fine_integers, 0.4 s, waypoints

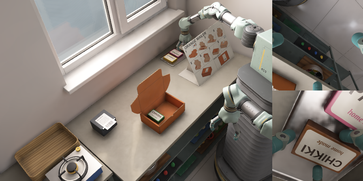R 95 -794 28, -5 -2 -100, 30 -95 0, 76, tips 0 -46 147, 39 23 146, -40 23 146. L 415 84 223, 0 0 -100, -1 100 0, 113, tips 0 65 147, 56 -32 146, -56 -32 146. Base. Camera 1010 659 1291, -21 -68 -70, -90 41 -13
9530,-79421,2779,30940,4789,-803,7581,0,-4612,14691,3928,2278,14618,-4011,2290,14631,41471,8403,22282,164,-31406,37,11280,0,6464,14670,5564,-3203,14643,-5559,-3244,14631,0,0,0

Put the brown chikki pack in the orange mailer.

9574,-79453,2738,30942,4788,-797,5765,0,-3863,14641,3238,1865,14613,-3222,1869,14590,41452,8396,22291,165,-31404,39,11307,0,6482,14667,5529,-3200,14644,-5562,-3255,14624,18,-8,4
